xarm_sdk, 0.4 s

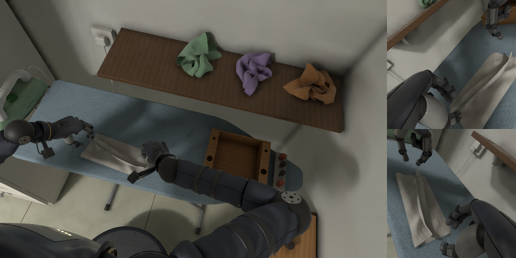R 417 -85 968, -3 16 -99, 82 57 7, 32, tips 15 23 125, 23 70 125, 6 70 125, -10 40 66, -21 39 59. L 436 156 970, 3 -17 -98, -85 52 -12, 21, tips 15 -28 124, 23 -64 125, 6 -65 125, -10 -40 66, -21 -39 60. Base. Camera 120 -253 1833, 47 5 -88, 22 -97 7
right.set_servo_cartesian([416.9, -84.7, 967.6, 176.1, -8.6, 125.2])
right.set_gripper_position(281)
right.move_thumb(15.0, 23.2, 124.8)
right.move_index(23.4, 69.5, 125.2)
right.move_middle(6.4, 70.4, 125.0)
right.move_ring(-9.9, 40.2, 66.1)
right.move_little(-21.3, 38.8, 59.2)
left.set_servo_cartesian([436.1, 156.3, 970.3, -173.2, -7.5, -122.4])
left.set_gripper_position(187)
left.move_thumb(15.2, -28.4, 124.1)
left.move_index(23.4, -64.0, 124.9)
left.move_middle(6.4, -65.0, 124.7)
left.move_ring(-9.8, -39.8, 65.8)
left.move_little(-21.5, -38.8, 59.7)
base.move(0.0, 0.0, 0.0)

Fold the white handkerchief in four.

right.set_servo_cartesian([420.6, -67.4, 959.0, 181.7, -14.2, 129.8])
right.move_thumb(14.9, 23.3, 124.8)
right.move_middle(6.1, 70.7, 125.1)
right.move_ring(-10.0, 40.3, 65.6)
right.move_little(-21.0, 38.8, 59.2)
left.set_servo_cartesian([408.3, 82.5, 966.9, -176.8, -12.5, -119.5])
left.set_gripper_position(52)
left.move_thumb(15.3, -30.9, 124.7)
left.move_index(24.4, -62.8, 125.4)
left.move_middle(6.4, -62.9, 125.6)
left.move_ring(-9.7, -40.3, 66.5)
left.move_little(-21.1, -39.8, 59.4)
